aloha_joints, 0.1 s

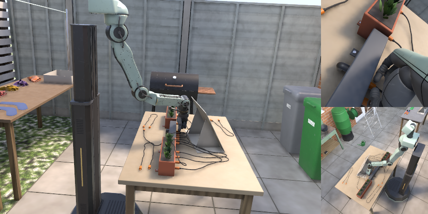R joints -25 17 66 16 -75 -61, 507 250 33, -5 -32 -95, 11 94 -33, 6, tips 19 38 128, 24 73 131, 8 54 77, -13 52 68. Torso joints 831. Base. Camera 420 -1628 803, -3 95 -30, 100 5 5
[-0.434, 0.301, 1.148, 0.284, -1.304, -1.071, 0.05, 0.019, 0.038, 0.128, 0.024, 0.073, 0.131, 0.008, 0.054, 0.077, -0.013, 0.052, 0.068, 0.831, 0.000, 0.000, 0.000]

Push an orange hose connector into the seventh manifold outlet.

[-0.444, 0.305, 1.208, 0.277, -1.360, -1.035, 0.09, 0.021, 0.036, 0.129, 0.023, 0.076, 0.131, 0.008, 0.054, 0.084, -0.013, 0.048, 0.076, 0.831, 0.000, 0.000, 0.000]
